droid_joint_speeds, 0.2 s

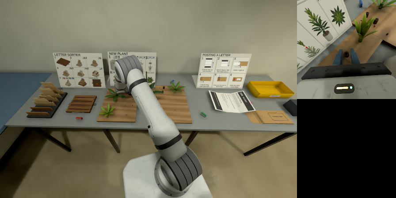R joints -16 58 89 106 -51 137, 711 17 26, 37 -67 -64, -88 -48 -1, 25. Torso joints 485. Base. Camera -1 130 739, 63 -17 -75, -26 -97 0

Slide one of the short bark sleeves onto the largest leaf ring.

[0.00, -0.01, 0.01, 0.00, 0.00, 0.00, 1.00, 0.000, 0.000, 0.000, 0.00]
